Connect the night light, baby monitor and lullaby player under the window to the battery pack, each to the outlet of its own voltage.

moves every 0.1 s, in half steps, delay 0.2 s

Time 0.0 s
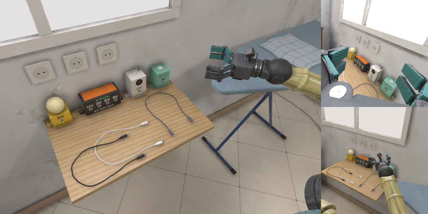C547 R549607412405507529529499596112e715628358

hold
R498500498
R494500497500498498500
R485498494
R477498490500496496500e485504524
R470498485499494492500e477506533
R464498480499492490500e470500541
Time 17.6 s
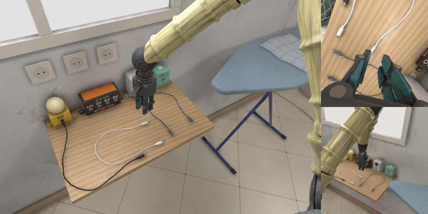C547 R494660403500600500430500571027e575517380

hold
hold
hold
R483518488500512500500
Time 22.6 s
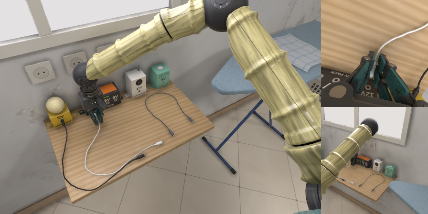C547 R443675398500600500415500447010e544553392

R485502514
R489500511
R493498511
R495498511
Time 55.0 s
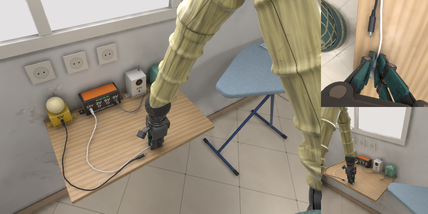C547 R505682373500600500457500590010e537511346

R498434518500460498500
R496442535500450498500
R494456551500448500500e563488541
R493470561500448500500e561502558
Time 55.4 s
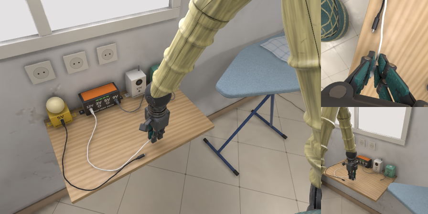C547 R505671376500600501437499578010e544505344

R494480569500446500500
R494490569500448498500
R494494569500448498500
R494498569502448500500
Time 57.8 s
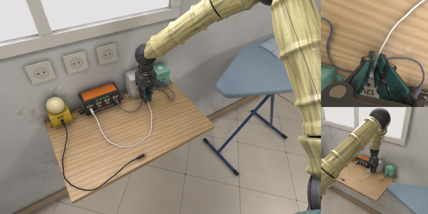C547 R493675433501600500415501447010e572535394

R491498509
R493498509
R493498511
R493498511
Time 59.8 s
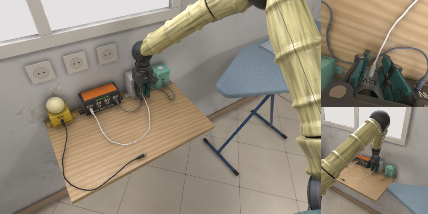C547 R489675438500600501415500447028e570538396

R505442475500510500500
R507436451500526500500
R508448429500540498500
R508466413500546498500e487434441
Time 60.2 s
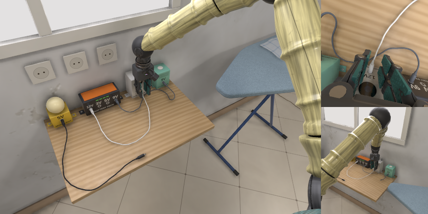C547 R490667434500600501413500451028e573534393

R510484404500548500500
R509494402500548500500
R509496400498546500500
R507496399498546500500
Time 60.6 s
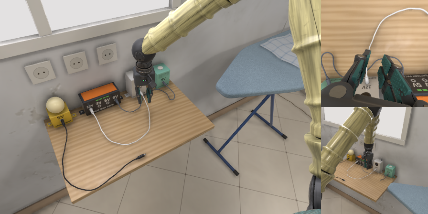C547 R492660415500600501401500484028e571519380

R507498403500548500500
R507500403498548498500e461462424
R507500403498546498500e466466427
R507500403500546500500e465468421
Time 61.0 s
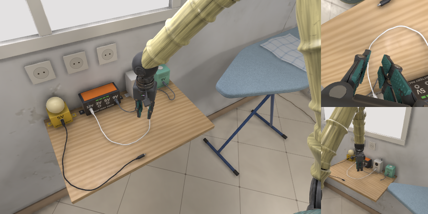C547 R493660396500600501401499515028e562508363

R508500409500544500500e465472423
R507502417498538500500
R505502433498532500500
R504502447498526500500
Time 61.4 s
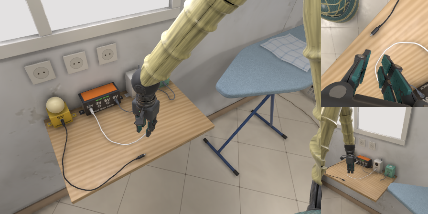C547 R495660373500600501414500551028e554501346

R502500466498516500500
R500500484500506500500
hold
hold
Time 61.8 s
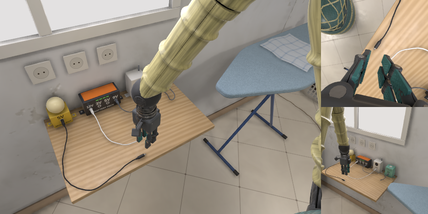C547 R496660363500600501424500564028e550498336

R500498500
hold
hold
hold
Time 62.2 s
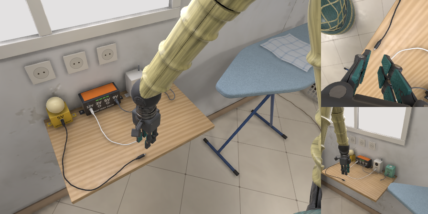C547 R496660364500600501423500564028e549498335

R500498500
hold
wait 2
R484520486500514500500
R469540471500526500500
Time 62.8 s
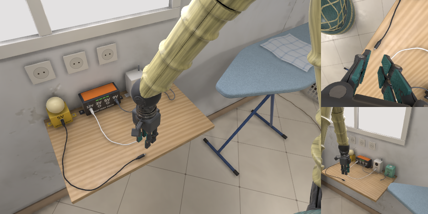C547 R496660364500600501423500564028e550498335

R460556464500532500500
R464562468500534500500
R478566480500528502500
R491562491500516502500
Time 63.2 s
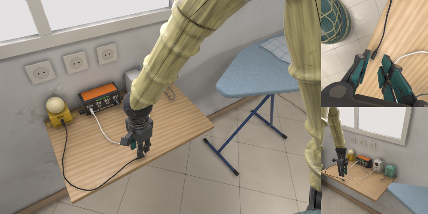C547 R490667359501600501435500576028e539503331

R498550498
R500534500500502500500
R502516500
hold
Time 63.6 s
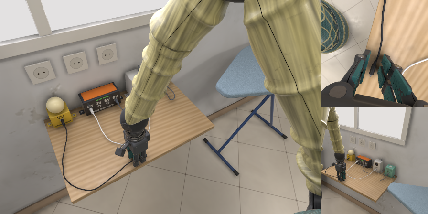C547 R487681356501600500446500584028e527511331

hold
R500506500500500500490
R500504500500500500490
R500504500502500500476
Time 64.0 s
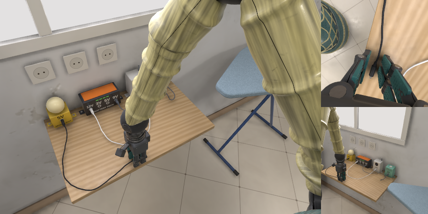C547 R487682356500600500446500584028e526512332

R500504500
hold
hold
R498488502500496500500e513492505
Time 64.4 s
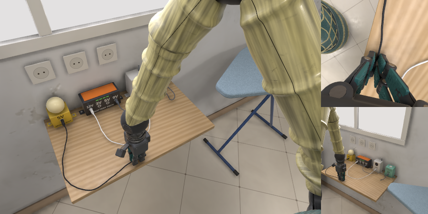C547 R487682356500600500446500584010e526513332

R496462504500488500500
R494438515500474500500
R487430526500458498500
R477438543500446498500
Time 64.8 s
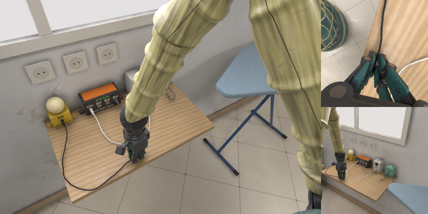C547 R487677357500600500441500581010e529510332

R470458560500444498500
R465474568500444500500e539512576
R464488570500444500500e531524581
R462494573500444500500
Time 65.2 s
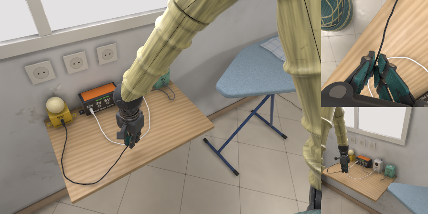C547 R483666365501600500417500556010e539505339

R462498573500446500500
R462500575500446500500
R462506575500444500500
R462512573500444502500
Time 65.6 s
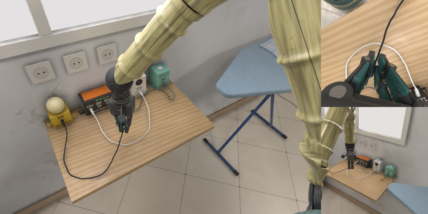C547 R473664383501600500401501512010e545512356

R461516569502446502500e510556571
R465524564502446502500
R466532558500450500500
R471534547500460500500
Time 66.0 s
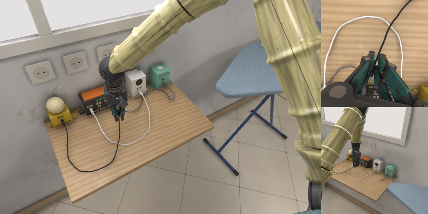C547 R465667399501600500404501471010e548524373

R479530532502476502500
R488520517502488502500
R495508507
hold
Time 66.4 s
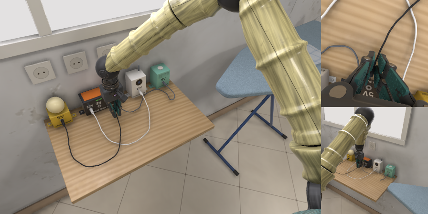C547 R460674408501600500415501448010e547535383

hold
hold
hold
R493500507504500504500
R485502514509500505500
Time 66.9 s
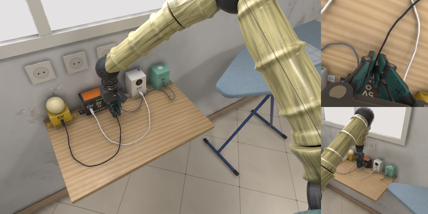C547 R460675409500600501415501447010e546537383

R484502516506500503500
R484502516
R489502513
R493500511
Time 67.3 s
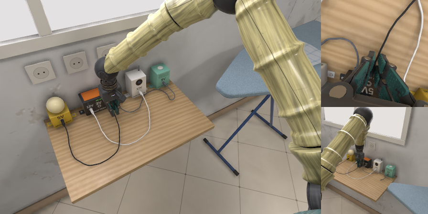C547 R457675411498600505415501447010e544537382

R493500509
R493498509
R493500511
R492498515
